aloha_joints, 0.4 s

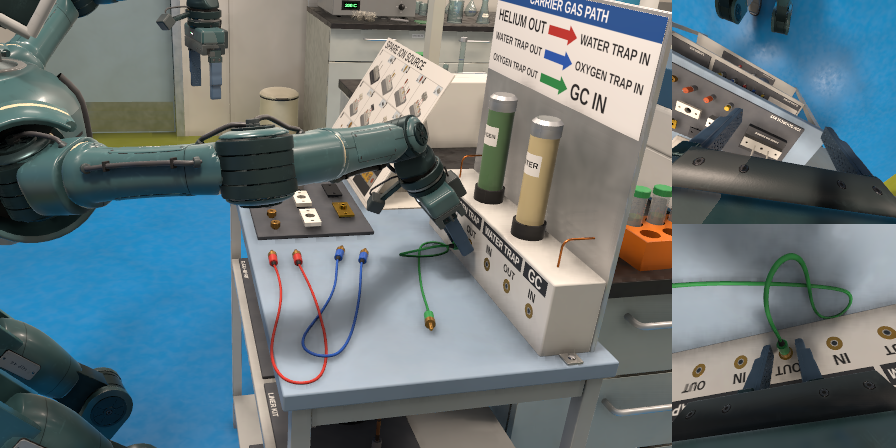R joints 108 47 -113 77 -102 60 -129, 653 -364 52, 53 -16 -83, 28 96 0, 31. L joints 133 44 -110 98 121 -97 50, 430 214 189, 0 0 -100, 0 100 0, 110. Torso joints 280. Base. Camera -19 -1112 512, 46 79 -41, 87 -48 5
[2.313, 0.771, -1.917, 1.709, 2.107, -1.696, 0.879, 1.00, 1.881, 0.828, -1.978, 1.341, -1.778, 1.039, -2.250, 0.28, 0.280, 0.000, 0.000, 0.000]

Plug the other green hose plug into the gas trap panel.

[2.314, 0.772, -1.917, 1.711, 2.107, -1.696, 0.880, 1.00, 1.915, 0.850, -1.971, 1.387, -1.777, 1.077, -2.235, 0.29, 0.280, 0.000, 0.000, 0.000]
